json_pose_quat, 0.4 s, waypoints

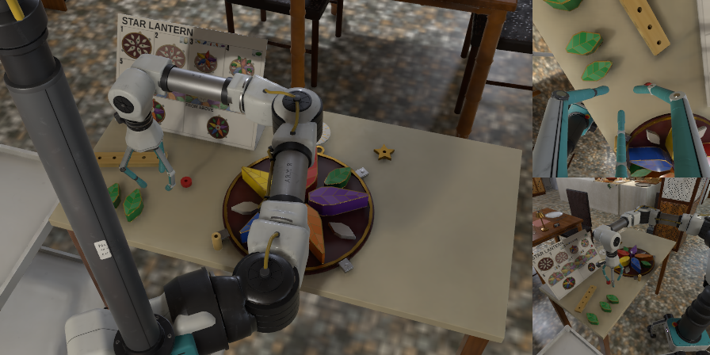R 585 -83 93, -1 -2 -100, 3 -100 2, 55, tips 0 -34 199, 29 17 200, -30 17 200. Base. Camera -441 -72 1304, 60 -17 -78, -32 -95 -4
{"arm": {"position": [0.585, -0.083, 0.093], "rotation": [0.008, 1.000, 0.013, -0.003], "gripper": 0.055, "thumb": [0.000, -0.034, 0.199], "index": [0.029, 0.017, 0.200], "middle": [-0.030, 0.017, 0.200]}, "base": [0.000, 0.000, 0.000]}

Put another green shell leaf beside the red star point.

{"arm": {"position": [0.584, -0.091, 0.093], "rotation": [0.003, 1.000, 0.012, -0.003], "gripper": 0.054, "thumb": [0.000, -0.033, 0.200], "middle": [-0.029, 0.016, 0.200]}, "base": [-0.002, 0.013, 0.029]}
